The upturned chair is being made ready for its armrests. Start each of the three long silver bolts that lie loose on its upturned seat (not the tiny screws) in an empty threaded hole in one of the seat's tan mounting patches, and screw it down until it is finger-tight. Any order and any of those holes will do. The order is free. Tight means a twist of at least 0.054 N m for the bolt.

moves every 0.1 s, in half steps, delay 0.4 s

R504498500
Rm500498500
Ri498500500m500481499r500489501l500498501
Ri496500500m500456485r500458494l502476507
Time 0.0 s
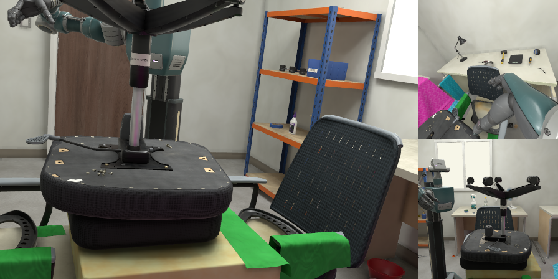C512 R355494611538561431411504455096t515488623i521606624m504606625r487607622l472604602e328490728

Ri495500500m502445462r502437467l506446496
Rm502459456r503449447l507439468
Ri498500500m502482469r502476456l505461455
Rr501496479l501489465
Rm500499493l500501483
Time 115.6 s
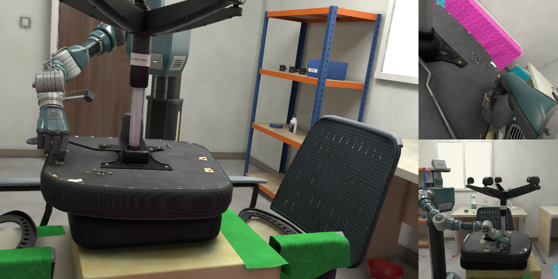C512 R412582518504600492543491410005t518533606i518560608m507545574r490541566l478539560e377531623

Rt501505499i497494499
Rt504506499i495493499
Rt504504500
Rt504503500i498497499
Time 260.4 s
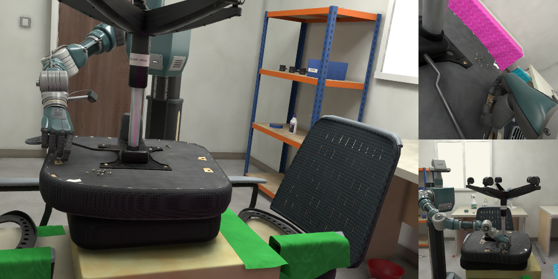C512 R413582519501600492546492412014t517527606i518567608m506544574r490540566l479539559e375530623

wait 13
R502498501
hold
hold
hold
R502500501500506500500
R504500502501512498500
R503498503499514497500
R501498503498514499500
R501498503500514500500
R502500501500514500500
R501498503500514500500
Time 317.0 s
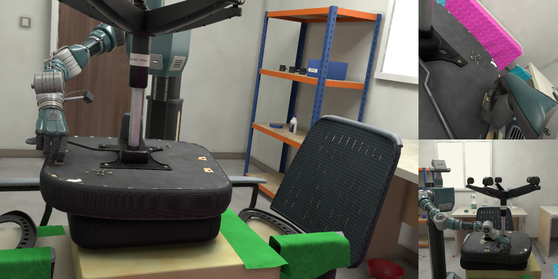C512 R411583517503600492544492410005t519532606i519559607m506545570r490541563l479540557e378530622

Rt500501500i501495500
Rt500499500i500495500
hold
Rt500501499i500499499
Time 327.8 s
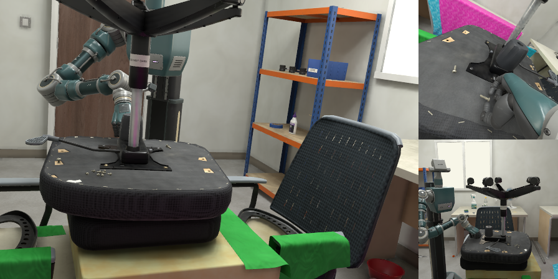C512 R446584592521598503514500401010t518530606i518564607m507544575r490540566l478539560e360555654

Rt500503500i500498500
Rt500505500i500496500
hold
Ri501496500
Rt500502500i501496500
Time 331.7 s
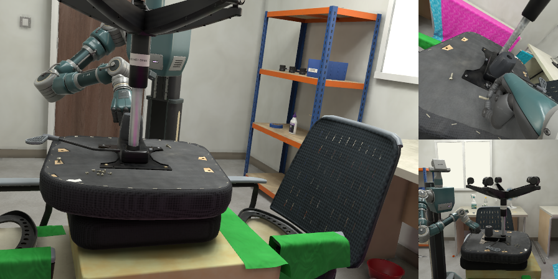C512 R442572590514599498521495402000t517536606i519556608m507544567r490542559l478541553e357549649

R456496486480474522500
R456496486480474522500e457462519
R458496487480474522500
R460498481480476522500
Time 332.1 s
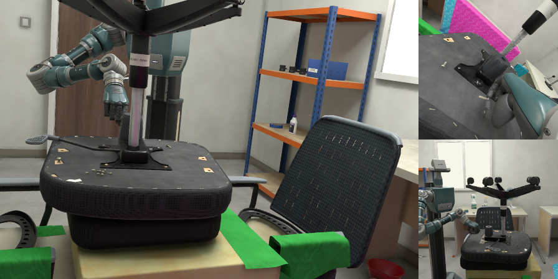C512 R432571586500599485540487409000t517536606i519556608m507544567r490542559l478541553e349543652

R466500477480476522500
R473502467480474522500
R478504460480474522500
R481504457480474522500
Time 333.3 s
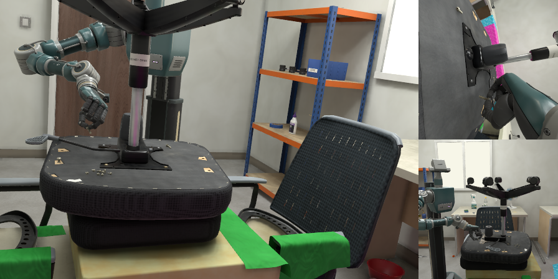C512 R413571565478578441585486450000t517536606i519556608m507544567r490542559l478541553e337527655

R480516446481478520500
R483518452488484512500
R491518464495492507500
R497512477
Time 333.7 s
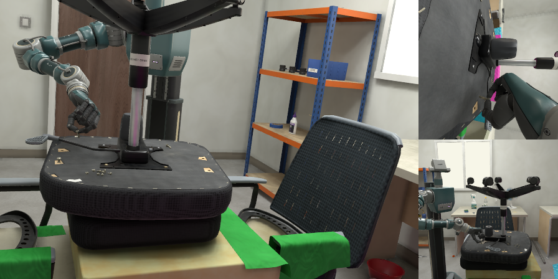C512 R408572554478563425595496469000t517536606i519556608m507544567r490542559l478541553e337523652

R498508488
R500502496
Ri501496498
hold
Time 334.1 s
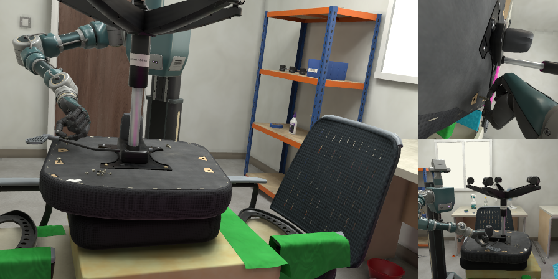C512 R405575545480557421597501476000t517536606i519556608m507544567r490542559l478541553e339521648

hold
R501500498
R498502495
R495504491
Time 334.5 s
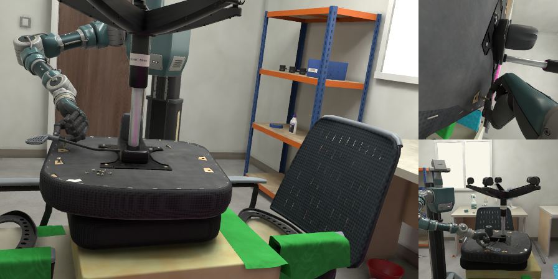C512 R405576545480557421597500476000t517536606i519555608m507544567r490542559l478541553e339521647

R495506491
R498506495
R500506500
R501508503
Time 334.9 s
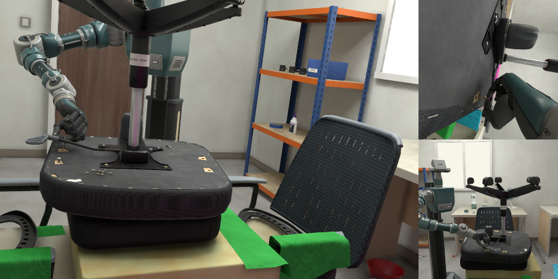C512 R404576544480557421597500476000t517536606i519555608m507544567r490542559l478541553e340521647

R501508503
hold
Rt501502500
hold
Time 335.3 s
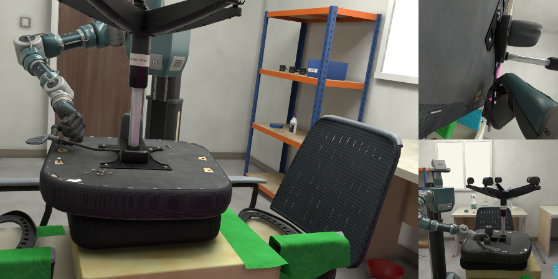C512 R403577543480557420597500476000t517536606i519555608m507544567r490542559l478541553e340521646

hold
R502496501
R502492501
R503492503
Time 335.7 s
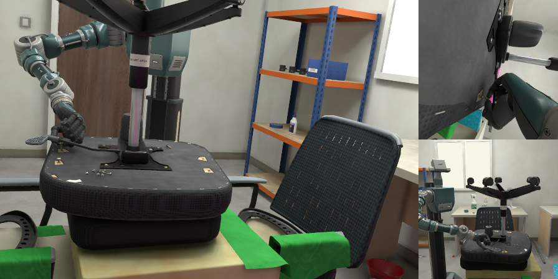C512 R403578543480557421597500476000t517536606i519555608m507544567r490542559l478541553e340522646

hold
hold
R504502502
R504504502
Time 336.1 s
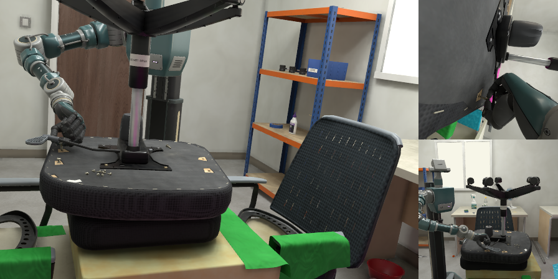C512 R403577543480557421597500476000t517535606i519555608m507544567r490542559l478541553e340521647

R502506501
hold
hold
hold
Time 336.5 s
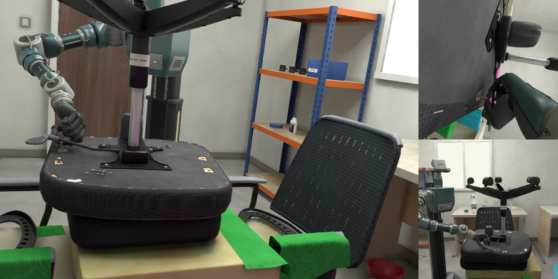C512 R403578543480557421597500476000t517535606i519555608m507544567r490542559l478541553e340522647

hold
R503500503
R504500506
R503500508
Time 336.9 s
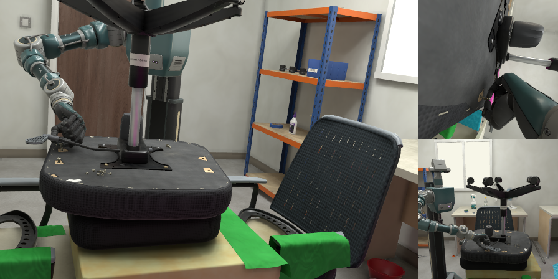C512 R403578543480557421597500476000t517535606i519555608m507544567r490542559l478541553e340522647

R501500507
R501502507
R502502505
R503502503t501502499i500498498r500500501
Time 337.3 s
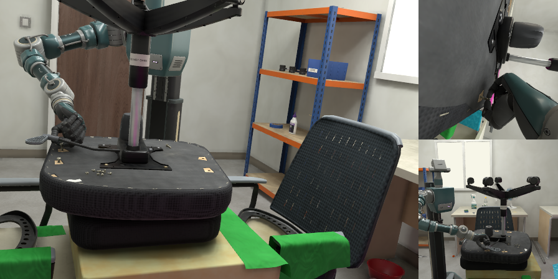C512 R403579544480557421597500476000t517535606i519555608m507544567r490542559l478541553e340522647

R503502503m500500501l501499501
hold
Rr500500501
R502500501
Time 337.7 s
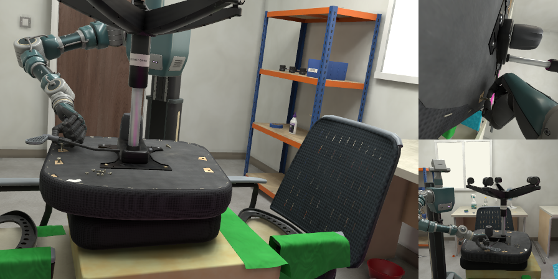C512 R403579545480557420597500476000t518535607i519555608m507544567r490542559l478541553e340523648

hold
hold
hold
R502502501
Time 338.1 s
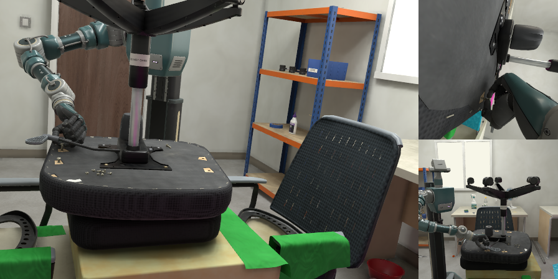C512 R403579545480557421597500476000t518536606i519555607m507544567r490541560l479540554e339523648

hold
hold
hold
hold
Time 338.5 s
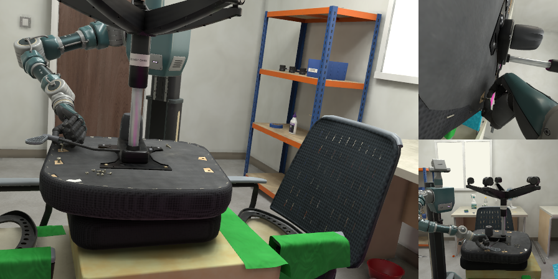C512 R403579545480557421597500476000t519536606i519556607m507544567r490541560l479540554e340523648

hold
R502500501
R502502501
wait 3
Rt500501500i500499500
Rt500499500i500501501
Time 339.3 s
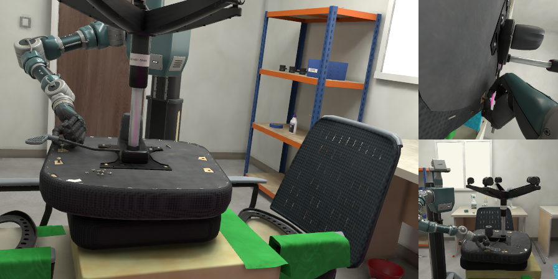C512 R403580545480557421597500476000t519536606i519556607m507544567r490541560l479540554e340524648

Ri500502500
Rt500498500i499503500
Rt500497500i499503500
Rt500496500i499504500
Rt500495501i499506500m500500502r500500502l500500502
Rm500500505r500498503l500499504
Rt499498500m499500505r500498503l500499504
Rm499500504r500499503
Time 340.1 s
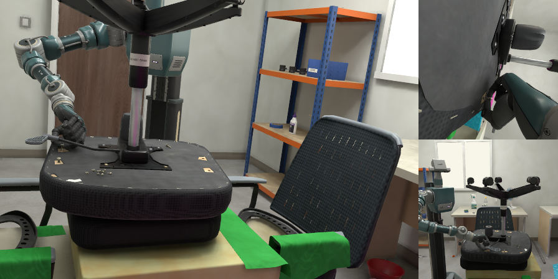C512 R403580545480557421597500476003t518534606i518558607m507544567r490541560l479540554e340524648

hold
Rm500500502r500500502l500500501
Rm500500501r500500502
hold
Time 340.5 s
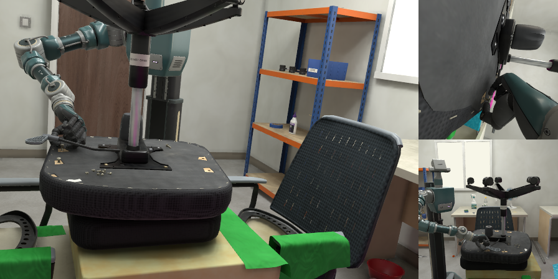C512 R403580545480557421597500476009t518530606i518564607m506544572r490540563l478539558e340524648

Rl501500500
R502492505
R503482514
R504472517505506498500
R505472515517514492500
R505474509525520487500e498454480
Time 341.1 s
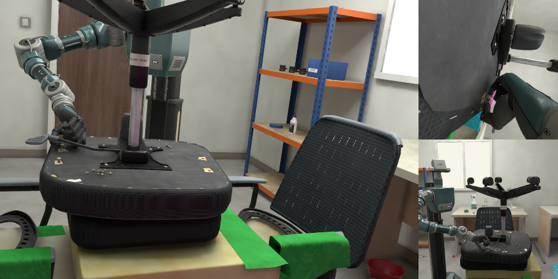C512 R403580545480557421597500476009t517530606i518564607m506544574r490540566l479539559e340524648

R506480507528522486500e501452477
R505482504528522486500
R503484503529524484500
R503482503529524484500
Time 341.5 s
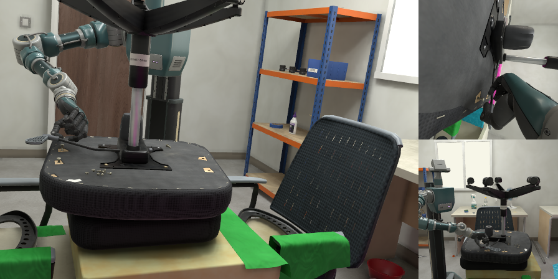C512 R403575548477566428595498468009t517530606i518564607m506544574r490540566l479539559e338518648

R503482503528524486500
R503482503528524486500
R501484503528524486500
R502484501529524484500
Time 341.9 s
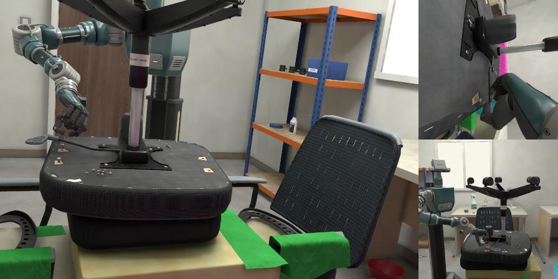C512 R404572550476581447588495453009t517530606i518564607m506544574r490540566l479539559e339510643

R502484501529524484500
R502488501524526484500
R502492501514530487500
R502496501507534488500
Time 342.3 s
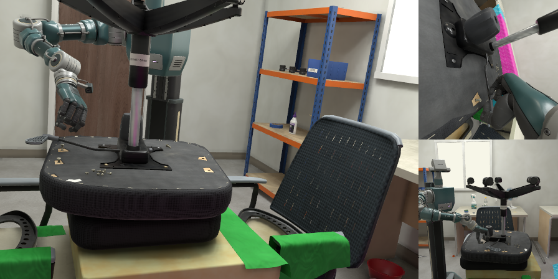C512 R404569551478592468578497438009t517530606i518564607m506544574r490540566l479539559e341505640

R502498501505536487500e499506502
R502498501503538488500
R502498501501538487500
R502500501501538487500
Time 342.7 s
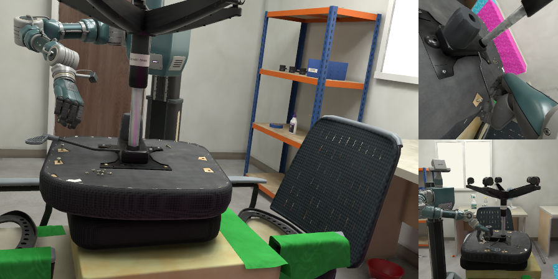C512 R404568552483597484563498423009t517530606i518564607m506544574r490540566l479539559e342505638

R500500500503538488500
R500500500503538488500
R502498501501538487500
R502498501501538487500
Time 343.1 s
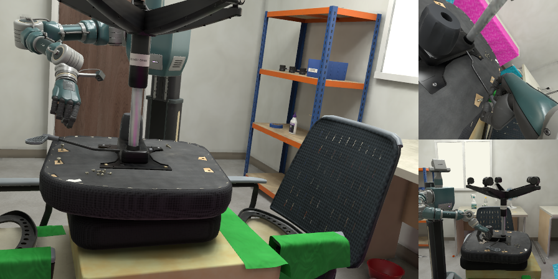C512 R404568552489599489540494409009t517530606i518564607m506544574r490540566l479539559e342508639

R502500501503536488500e509512493
R501500498503536488500
R500500500503538488500
R502498501502530490500
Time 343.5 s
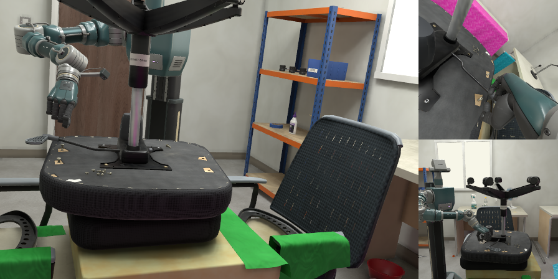C512 R404568552496600493514494401009t517530606i518564607m506544574r490540566l479539559e343512639

R502498501500516496500
hold
hold
hold
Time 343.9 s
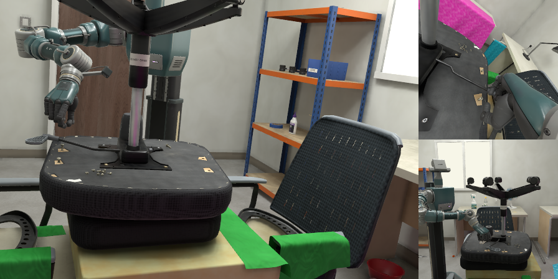C512 R404568552503600495488495401009t517530606i518564607m506544574r490540566l479539559e345514638

R502500501502514496500
R502498501502528490500e507504494
R502498501501536487500
R500498500501538487500
R501502503499540491500
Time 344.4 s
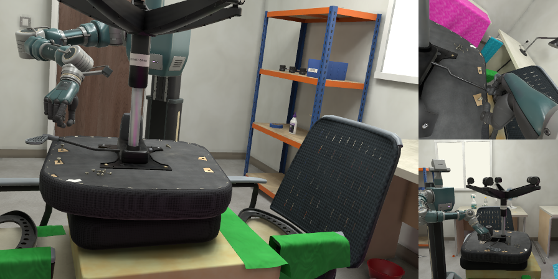C512 R404568552504600495486495401009t517530606i518564607m506544574r490540566l479539559e345515637

R501506503498540495500
R504506502494538498500
R502506501494538500500e521512485
R501508503493540501500
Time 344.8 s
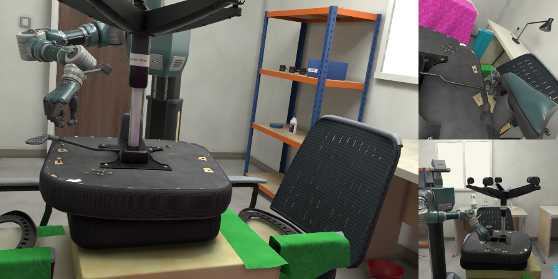C512 R404568552511599494461499408009t517530606i518564607m506544574r490540566l479539559e348517636

R503508503493540501500
R503508503493538501500
R504506502493538501500
R504508502494540500500e531514483
